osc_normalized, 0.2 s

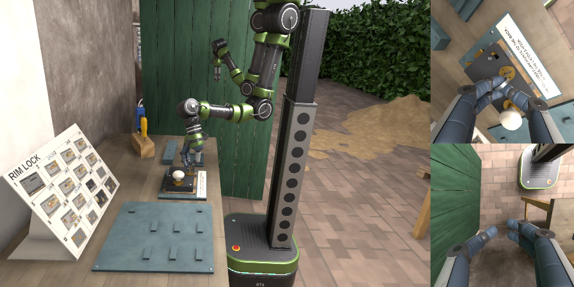R 325 -469 303, -1 0 -100, -8 100 0, 16, tips 0 -17 146, 12 16 147, -12 16 146. L 426 426 86, 18 -12 -98, -73 65 -22, 0, tips 0 2 143, 12 -5 146, -12 -4 144. Base. Camera 339 1507 616, -2 -93 -37, -100 -1 6

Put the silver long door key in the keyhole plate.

[0.000, 0.000, 0.000, 0.000, 0.000, 0.000, 0.75, 0.000, 0.000, 0.000, 0.000, 0.000, 0.000, 0.000, 0.000, 0.000, 0.000, 0.000, 0.000, 0.000, 0.000, 0.000, 0.99, 0.000, 0.008, 0.003, 0.000, -0.003, -0.002, 0.000, -0.004, -0.001, 0.000, 0.000, 0.000]
